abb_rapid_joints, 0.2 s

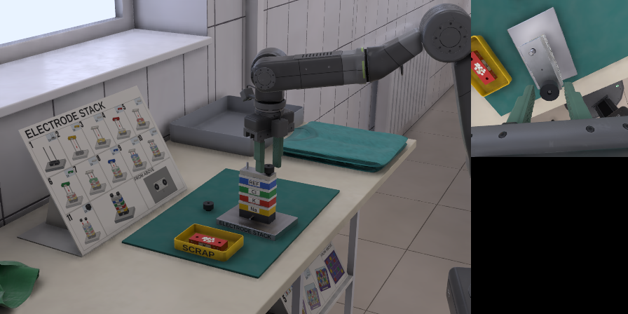R joints 1 32 65 0 82 41, 598 -71 163, 0 0 -100, -67 -75 0, 40. Torso joints 374. Camera 446 1399 739, 14 -92 -35, -99 -15 0
MoveAbsJ [0.6,32.3,65.5,0.0,82.2,41.2], vmax, fine, tool0;
g_MoveTo 40.4;
Set_torso [374.3];

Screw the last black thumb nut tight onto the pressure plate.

MoveAbsJ [1.0,32.6,61.3,0.0,86.2,36.4], vmax, fine, tool0;
